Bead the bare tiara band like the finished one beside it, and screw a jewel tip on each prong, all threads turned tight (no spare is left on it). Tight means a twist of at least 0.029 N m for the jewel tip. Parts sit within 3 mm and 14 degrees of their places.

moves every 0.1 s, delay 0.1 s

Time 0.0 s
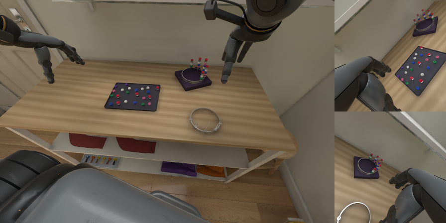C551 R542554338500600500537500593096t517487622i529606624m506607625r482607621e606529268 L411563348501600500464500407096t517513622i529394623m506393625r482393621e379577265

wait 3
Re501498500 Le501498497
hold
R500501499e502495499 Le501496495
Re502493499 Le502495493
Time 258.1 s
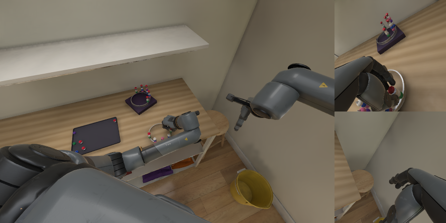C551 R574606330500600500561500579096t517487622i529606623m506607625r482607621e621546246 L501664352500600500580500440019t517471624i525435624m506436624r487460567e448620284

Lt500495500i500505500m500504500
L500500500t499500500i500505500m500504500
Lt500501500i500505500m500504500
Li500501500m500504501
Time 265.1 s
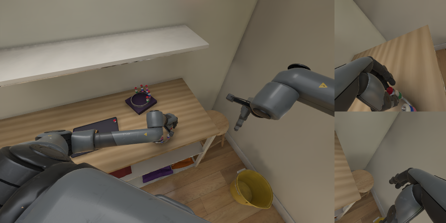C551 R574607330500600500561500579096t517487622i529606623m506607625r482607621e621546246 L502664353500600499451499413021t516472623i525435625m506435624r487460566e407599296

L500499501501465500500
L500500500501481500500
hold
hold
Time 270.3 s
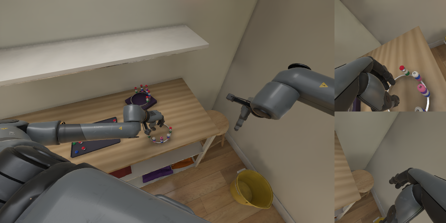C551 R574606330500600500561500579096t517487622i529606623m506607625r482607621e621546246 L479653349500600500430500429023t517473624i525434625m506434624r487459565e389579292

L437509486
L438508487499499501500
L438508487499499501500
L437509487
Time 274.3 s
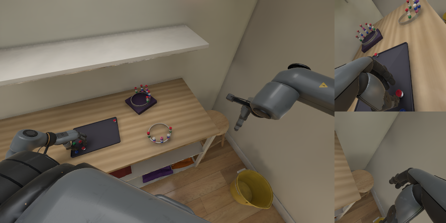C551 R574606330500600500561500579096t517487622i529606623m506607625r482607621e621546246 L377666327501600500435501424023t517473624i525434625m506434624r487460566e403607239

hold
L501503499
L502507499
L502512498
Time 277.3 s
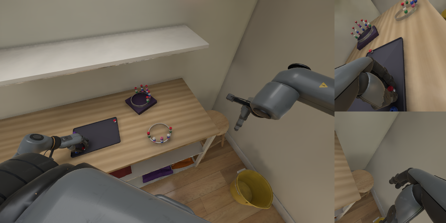C551 R574606330500600500561500579096t517487622i529606623m506607625r482607621e621546246 L377673326500600500434500424006t517464624i525441625m506443624r487459559e389592237

Lt501488496m500506497r500499498e482471508
L500500499e485473510
L500500499e487474512
Le488475514
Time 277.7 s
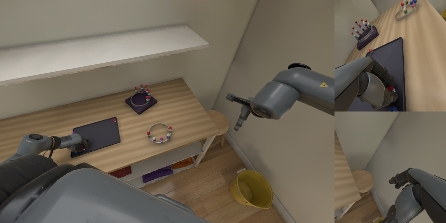C551 R574606330500600500561500579096t517487622i529606623m506607625r482607621e621546246 L377673326500600500434500425006t517464624i525441625m506443624r487458557e381579241

Lt501492497i500506498m500504498r500499500e490476514
Le492477515
L499500499e493478517
Le495480515
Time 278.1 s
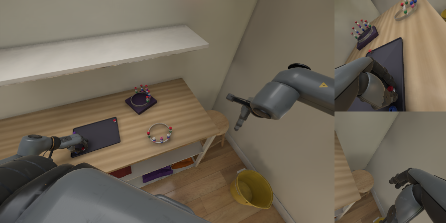C551 R574606330500600500561500579096t517487622i529606623m506607625r482607621e621546246 L377673326500600500434499425006t517465623i525441625m506443624r486457556e376568247

L500499500e496481516
Le497481518
Le498483518
L499496500e499485512
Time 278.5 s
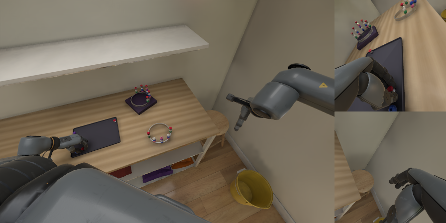C551 R574606330500600500561500579096t517487622i529606623m506607625r482607621e621546246 L377673326500600500434499425006t516465623i525442625m506443624r486457556e374560255

L499490500e499487504
L507485501501496500500e499485494
L522483503501489500500e499485485
L538483505500481500500e499491476
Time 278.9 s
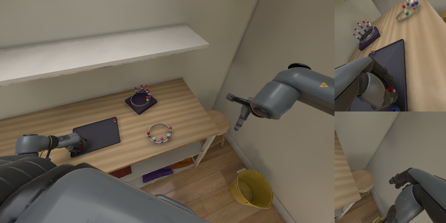C551 R574606330500600500561500579096t517487622i529606623m506607625r482607621e621546246 L379669326500600500436500423006t516465623i525442625m506443624r486457556e374553257

L552486507500475500500
L559488509501472501500t502489497i499506498
L561489509501471501500t502488497i499507498m500505498
L561490508501470500500
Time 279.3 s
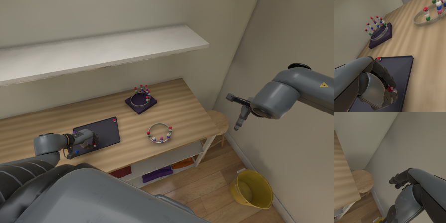C551 R574606330500600500561500579096t517487622i529606623m506607625r482607621e621546246 L399664329500600500466499406006t517465623i525442625m506443624r486457556e375555243

L561490508501470500500t502488496i499508497
L561489508500471500500
L561489508500471500500e535567509
L560490508500470501500e541566522
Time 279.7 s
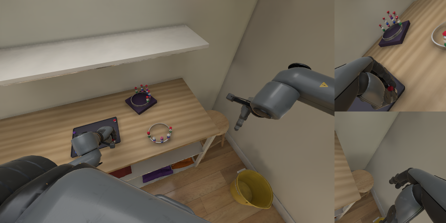C551 R574606330500600500561499579096t517487622i529606623m506607625r482607621e621546246 L426659332500600500512500401005t517464623i525442625m506443624r486457556e386584233

L560491508500470501500e551565530
L560491507499471500500e561559535
L560491506499471500500e568550538
L557492505499472500500e570538537
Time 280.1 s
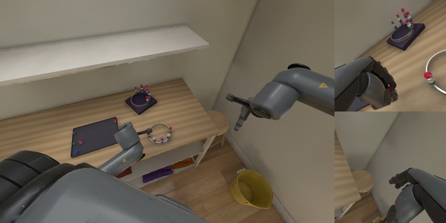C551 R574606330500600500561499579096t517487622i529606623m506607625r482607621e621546246 L453656335500600501555500416005t517464623i525442624m506443624r486457556e408612245

L551494505499475501500e565524532
L538499503500481501500e546512526
L520506501500490500500e521504514
L506509500
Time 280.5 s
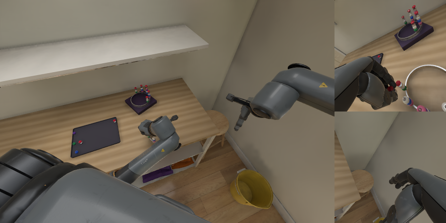C551 R574607330500600500561500579096t517487622i529606623m506607625r482607621e620546246 L475653337499600501582501442005t517464623i525442624m506443624r486457556e434624259

L500506500
hold
hold
hold
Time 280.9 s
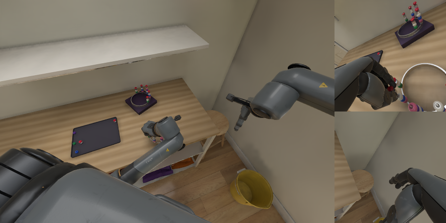C551 R574606330500600500561499579096t517487622i529606623m506607625r482607621e621546246 L477656337500600500583500444005t517464623i525442624m506443624r486457556e436624260

L501501499
L501503498
L501504498
L502504498
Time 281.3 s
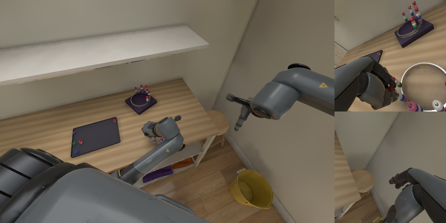C551 R574606330500600500561500579096t517487622i529606623m506607625r482607621e621546246 L477656337500600500583500444005t517464623i525442624m506443624r486457556e436624260

L502504499
L501504499
L500504500
L499505500
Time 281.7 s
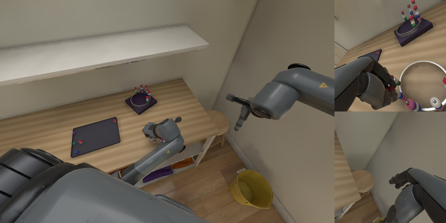C551 R574606330500600500561500579096t517487622i529606623m506607625r482607621e621546246 L478658336500600500583500444005t517464623i525442624m506443624r486457556e436624259

L499504500
L500504500
hold
hold
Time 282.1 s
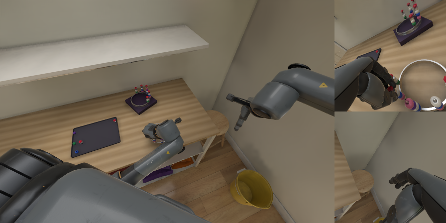C551 R574606330500600500561500579096t517487622i529606623m506607625r482607621e621546246 L478660336500600500583500444006t517465623i524442624m506443624r486457556e436624259

L500502500500514500500t501489497
L500501500500529500500
L498501500499540500500i500506498m500504498e449486500
L498502500499548500500t501489497
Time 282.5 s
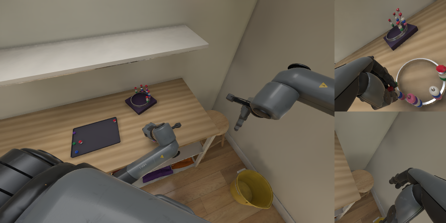C551 R574606330500600500561500579096t517487622i529606623m506607625r482607621e621546246 L478660337500600500564501423006t517465624i524442624m506444624r486457556e429622258

L498502500500551500500
L498502500500551500500t501489497m500503499e441462511
L498503501499552500500
L499503501499552500500
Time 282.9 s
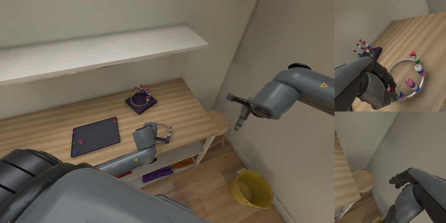C551 R574606330500600500561499579096t517487622i529606623m506607625r482607621e621546246 L478659337499600500492500400006t516465624i524442624m506444624r486457556e404610261

L499503501500552500500
L499503501499551499500
L499504501499547499500
L499504501499543500500
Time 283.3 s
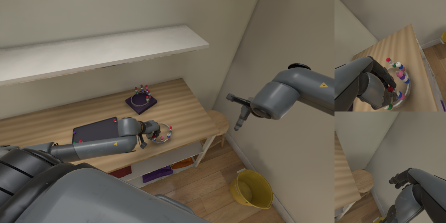C551 R575606330500600500561499579096t517487622i529606623m506607625r482607621e621546246 L478659338500600500425500434006t516465624i524443624m506444624r486457556e387587277

L499503502499539500500
L498503503500534500500
L498503503500531500500
L498503502500532501500
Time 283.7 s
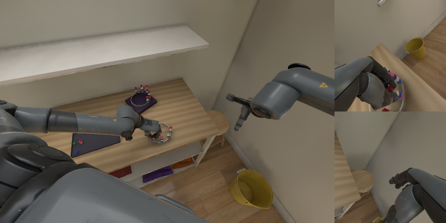C551 R574606330500600500561499579096t517487622i529606623m506607625r482607621e621546246 L478659338500600500401500485006t516466624i524443624m506444624r486457556e388565298

L499503503500535501500
L500503502499539500500
L501502501499543500500
L501502501499548500500
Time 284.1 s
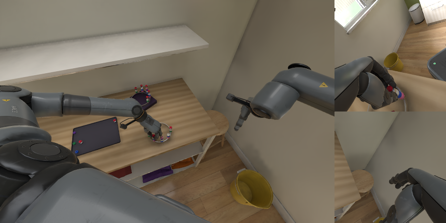C551 R574606330500600500561499579096t517487622i529606623m506607625r482607621e621546246 L478659338500600501408499539006t516465624i524442624m506444624r486457556e394564307

L502502501499546500500
L502502500499540501500
L502502500500527501500
hold
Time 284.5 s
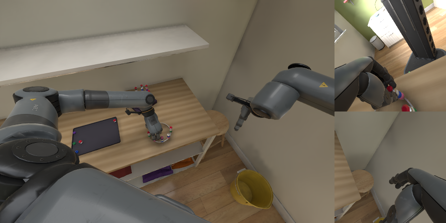C551 R574606330500600500561499579096t517487622i529606623m506607625r482607621e621546246 L479659338500600500448500585006t516465624i524442624m506444624r486457556e405571315

L500502500500503500500
hold
Lt502490497i500505499m500503499
Lt501495499i500502500m500501500
L500501500t500501500i500500499m500500499
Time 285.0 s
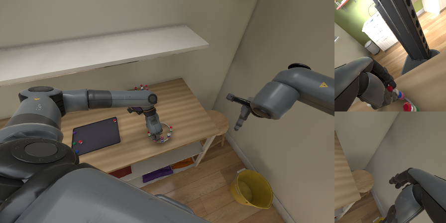C551 R574606330500600500561500579096t517487622i529606623m506607625r482607621e621546246 L479659338500600500453500588006t517465624i524442624m506444624r486457556e407572316

Li500499500m500499500
L500501500t500502500i500498500m500498500
L500499500500491500500t500502500i500498500m500497500
L500496500500477500500t500503500i500497500m500496500
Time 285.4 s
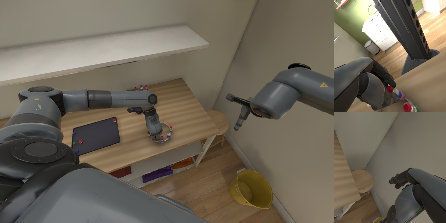C551 R574606330500600500561500579096t517487622i529606623m506607625r482607621e621546246 L479659338500600500451500587010t516468624i525440625m506442624r486457556e407572316

L500495500500464500500t500505500i501494500m500494501r500502504
L499495500500454500500t500503500i501494500m500495501r500501505e473479481
L499496500500453499500i500497500r500501505
L499498500501457499500r500501506
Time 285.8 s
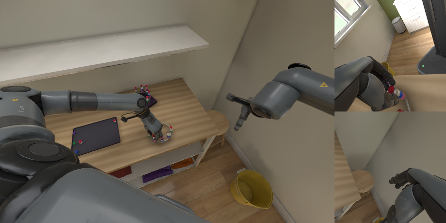C551 R574606330500600500561500579096t517487622i529606623m506607625r482607621e621546246 L478657338499600500411499546020t516472624i525434624m506436625r487458560e398566310

L499500500501460500500i500501500
L500500500500465499500r500501504
L501499498500469499500e485508477
L501499498500470499500e484525468
